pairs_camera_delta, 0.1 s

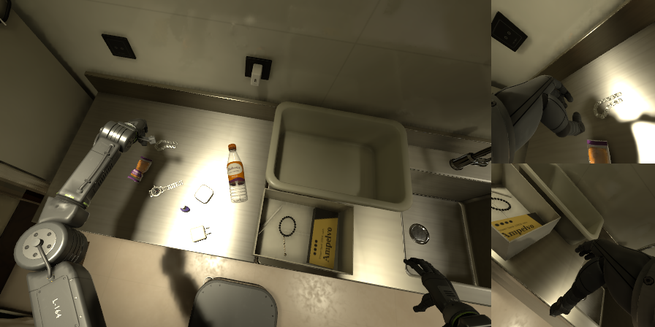R 444 323 628, -5 38 92, 8 -92 38, 81, tips 13 -18 100, 18 96 101, 4 96 102, -11 96 99, -24 94 81. L -353 -95 836, -4 38 92, 12 92 -37, 13, tips 14 -21 90, 14 -57 92, 5 -36 62, -8 -34 56, -18 -33 50. Base. Camera 1666, 5 -38 -92

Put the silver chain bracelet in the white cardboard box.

R: position x=+0 y=+4 z=+8 thumb thumb_x=+1 thumb_y=+1 thumb_z=+0 index index_x=+0 index_y=+0 index_z=-1 little little_x=+0 little_y=+0 little_z=+0 | L: position x=+0 y=+4 z=+8 grip=+1 thumb thumb_x=+0 thumb_y=+1 thumb_z=+0 index index_x=+0 index_y=+0 index_z=+0 middle middle_x=+0 middle_y=+0 middle_z=-1 little little_x=+0 little_y=+0 little_z=+0
